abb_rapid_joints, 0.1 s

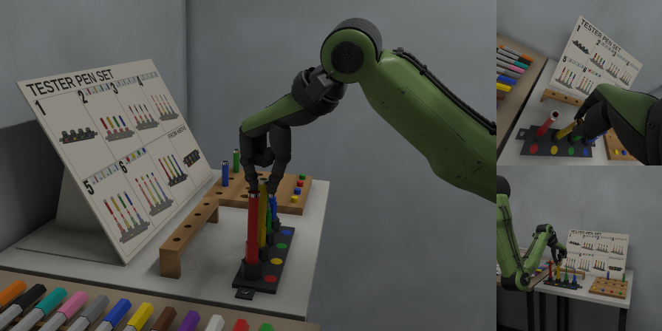R joints 0 11 129 -92 17, 448 -215 982, 2 -1 -100, 97 -24 2, 1, tips 13 35 125, 18 58 126, 7 44 72, -10 41 64. Torso joints 812. Camera 269 366 1208, 31 -90 -31, -94 -34 3
MoveAbsJ [0.2,10.5,129.1,-92.4,17.1], vmax, fine, tool0;
g_MoveTo 1.5;
Set_thumb [12.5,35.0,125.2];
Set_index [18.1,58.5,126.5];
Set_middle [6.8,44.4,72.5];
Set_ring [-9.8,41.5,64.4];
Set_torso [811.7];

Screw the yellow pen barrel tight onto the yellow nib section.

MoveAbsJ [0.2,10.6,129.1,-92.5,17.2], vmax, fine, tool0;
g_MoveTo 0.0;
Set_thumb [18.9,43.5,122.4];
Set_index [18.4,50.1,123.6];
Set_ring [-9.8,41.5,64.5];
